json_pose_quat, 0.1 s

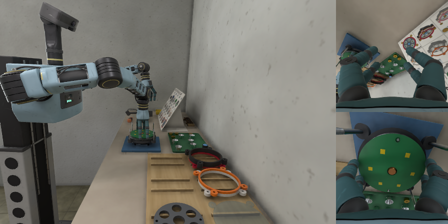R 427 127 74, 0 0 -100, -24 97 0, 112, tips 19 -70 128, 19 71 128, -19 71 128, -19 -71 128. L 435 410 213, 20 -17 -97, 66 75 0, 53, tips 18 35 131, 19 -35 131, -19 -34 131, -19 34 131. Base. Camera 535 -846 422, 3 97 -23, 100 -2 5
{"right": {"position": [0.427, 0.127, 0.074], "rotation": [0.001, 0.119, -0.993, -0.002], "gripper": 0.112, "thumb": [0.019, -0.070, 0.128], "index": [0.019, 0.071, 0.128], "middle": [-0.019, 0.071, 0.128], "ring": [-0.019, -0.071, 0.128]}, "left": {"position": [0.435, 0.410, 0.213], "rotation": [0.122, 0.352, 0.927, -0.045], "gripper": 0.053, "thumb": [0.018, 0.035, 0.131], "index": [0.019, -0.035, 0.131], "middle": [-0.019, -0.034, 0.131], "ring": [-0.019, 0.034, 0.131]}, "base": [0.000, 0.000, 0.000]}

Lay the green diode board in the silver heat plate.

{"right": {"position": [0.427, 0.127, 0.067], "rotation": [0.000, 0.119, -0.993, -0.002], "gripper": 0.110, "thumb": [0.018, -0.059, 0.132], "index": [0.020, 0.053, 0.134], "middle": [-0.018, 0.054, 0.134], "ring": [-0.018, -0.056, 0.133]}, "left": {"position": [0.435, 0.409, 0.213], "thumb": [0.018, 0.034, 0.131], "ring": [-0.019, 0.033, 0.131]}, "base": [0.000, 0.000, 0.001]}
